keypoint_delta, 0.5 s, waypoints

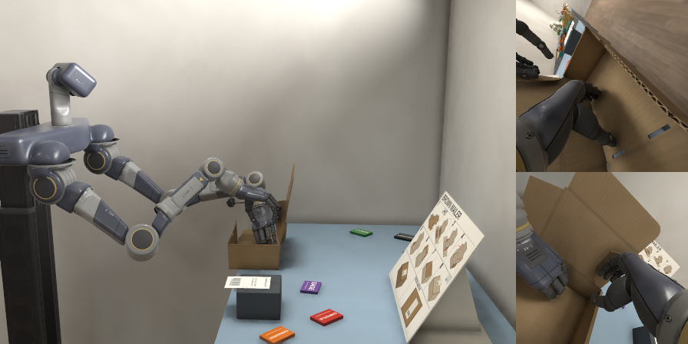R 21 490 1673, 27 96 2, 96 -27 6, 39, tips 15 19 124, 22 73 125, 4 73 125, -13 75 121, -28 77 109. L 23 622 1789, 30 95 -5, 12 2 99, 93, tips 11 7 124, 19 -103 124, 4 -98 125, -12 -100 122, -28 -100 105. Base. Camera 1486, 0 20 98, 100 1 0

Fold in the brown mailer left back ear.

R474495498469500497480511502t500500500i500501500m500501500l500500500 L502523498492499491496504520t504491502i502507502m500499500r500500500l500500500 B501500500
